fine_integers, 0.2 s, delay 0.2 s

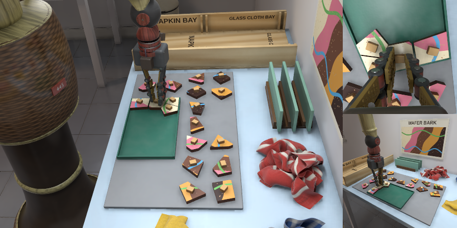R 439 153 48, 0 0 -100, -98 -17 0, 17. Camera 970 -654 768, -40 66 -64, 89 45 -9
43893,15304,4762,24063,-20169,6,1654

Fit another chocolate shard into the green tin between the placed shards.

43876,15330,4766,24064,-20171,2,3154
